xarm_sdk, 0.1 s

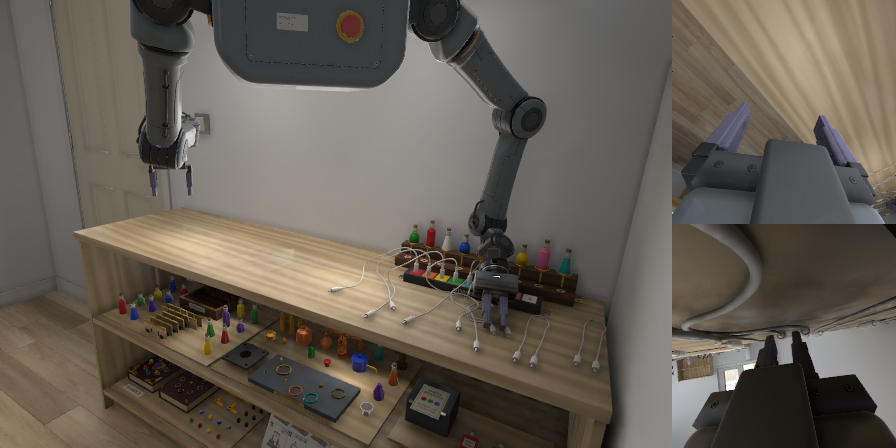R -79 -423 21, -72 40 -57, -48 -87 0, 23. L 544 347 206, 0 0 -100, 0 -100 0, 94. Base. Camera -800 120 479, 94 -22 -28, -21 -98 3
right.set_servo_cartesian([-78.8, -422.8, 21.0, -180.0, 55.0, -29.0])
right.set_gripper_position(212)
left.set_servo_cartesian([544.1, 347.2, 206.0, -180.0, 0.0, 0.0])
left.set_gripper_position(850)
base.move(0.0, 0.0, 0.0)

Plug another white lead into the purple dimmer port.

right.set_servo_cartesian([-78.8, -422.7, 21.0, -180.0, 54.9, -29.0])
right.set_gripper_position(4)
left.set_servo_cartesian([544.1, 347.3, 206.0, -180.0, 0.0, 0.0])
